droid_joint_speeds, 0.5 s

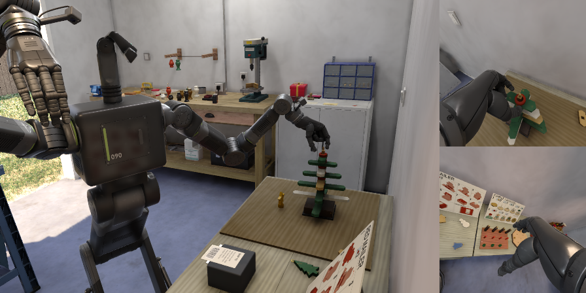R joints 123 45 -66 86 -95 111 -141, 439 -261 603, 0 0 -100, 100 0 0, 96, tips 15 -12 123, 21 106 124, 4 106 125, -13 107 122, -28 104 102. L joints 0 48 54 105 33 -92 51, 330 673 281, 48 -12 -87, -25 -97 0, 26, tips 15 -18 124, 15 -75 125, 7 -44 71, -10 -41 62, -22 -40 57. Torso joints 355. Base. Camera 1117 -381 739, -77 55 -33, 60 80 -4

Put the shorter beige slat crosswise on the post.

[0.00, 0.00, 0.00, 0.00, 0.00, 0.00, 0.00, 0.00, 0.000, 0.000, 0.000, 0.000, 0.000, 0.000, 0.000, 0.000, 0.000, 0.000, 0.000, 0.000, 0.000, 0.000, 0.000, 0.17, 0.17, -0.26, 0.04, -0.19, -0.20, 0.42, 0.72, 0.000, 0.000, 0.000, 0.000, 0.000, 0.000, 0.000, 0.001, 0.002, 0.000, 0.000, 0.008, 0.000, -0.001, 0.002, 0.000, 0.000, 0.000, 0.000]
